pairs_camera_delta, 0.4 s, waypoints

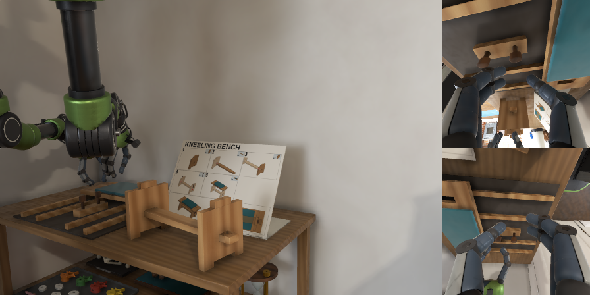R -354 79 1257, -15 96 23, -40 15 -91, 34, tips 0 -26 145, 12 25 147, -12 25 147. L -472 122 1417, 30 95 -6, 73 -19 65, 34, tips 0 26 146, 12 -25 146, -12 -25 147. Base. Camera 1169, -2 -99 -14

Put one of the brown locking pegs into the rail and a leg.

R: position x=-119 y=+44 z=+82 rotation rx=+5.4 ry=-5.8 rz=+3.7 grip=+2 thumb thumb_x=+0 thumb_y=-2 thumb_z=+0 index index_x=+0 index_y=+1 index_z=+0 middle middle_x=+0 middle_y=+0 middle_z=+0 | L: position x=-9 y=+8 z=+11 rotation rx=+1.5 ry=-0.4 rz=+1.0 grip=+2 thumb thumb_x=+0 thumb_y=+1 thumb_z=+0 index index_x=+0 index_y=-1 index_z=+0 middle middle_x=+0 middle_y=-1 middle_z=+0 | base forward=+0 left=+0 turn_left=+0.0
